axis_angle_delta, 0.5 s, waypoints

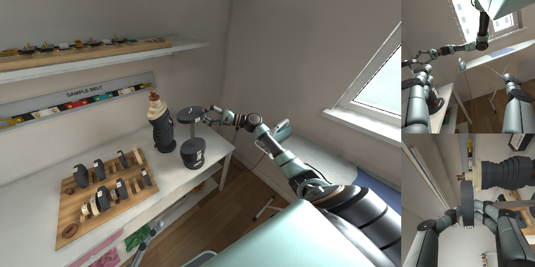R 620 -296 393, 69 73 0, -1 0 -100, 16, tips 0 -17 145, 12 15 146, -12 15 146. L 196 17 309, 15 -99 5, -90 -16 -40, 126, tips 0 75 145, 12 -74 147, -12 -74 147. Base. Head -26 43. Camera 126 -37 784, 66 -32 -68, -44 -90 0

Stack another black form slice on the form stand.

right position: 0.0 0.0 -11.9; gripper: 0.1; thumb: 0.0 2.7 -1.4; index: 0.0 -2.3 -1.0; middle: 0.0 -2.3 -1.2
left position: 0.0 0.0 0.0; rotation: -0.74 -0.67 -0.06 0.1
base: 0.0 0.0 0.0
